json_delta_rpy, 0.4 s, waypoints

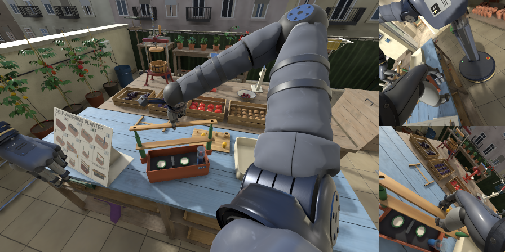R 489 -360 287, -1 1 -100, 77 -64 -1, 19, tips 15 29 124, 24 63 126, 6 64 125, -10 43 55, -22 42 50. L 523 52 315, 0 0 -100, 84 54 0, 31, tips 16 -24 125, 24 -70 126, 6 -70 125, -10 -40 66, -21 -39 59. Base. Head -46 40. Camera 109 -61 686, 53 -55 -65, -72 -69 0

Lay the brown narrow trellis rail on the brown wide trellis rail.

{"right": {"position": {"x": 0.3, "y": 0.6, "z": -6.7}, "grip": 0.05, "thumb": {"thumb_x": 1.9, "thumb_y": 13.0, "thumb_z": -3.8}, "index": {"index_x": -1.2, "index_y": -7.8, "index_z": -2.2}, "middle": {"middle_x": -0.3, "middle_y": -5.4, "middle_z": -2.0}, "ring": {"ring_x": -0.2, "ring_y": 0.3, "ring_z": -0.1}, "little": {"little_x": 0.7, "little_y": -0.9, "little_z": 0.5}}, "left": {"position": {"x": -0.1, "y": -0.1, "z": 0.1}, "index": {"index_x": 0.0, "index_y": 0.1, "index_z": 0.0}, "middle": {"middle_x": 0.0, "middle_y": 0.1, "middle_z": 0.0}, "ring": {"ring_x": 0.0, "ring_y": 0.0, "ring_z": 0.1}, "little": {"little_x": 0.3, "little_y": -0.1, "little_z": -0.5}}}
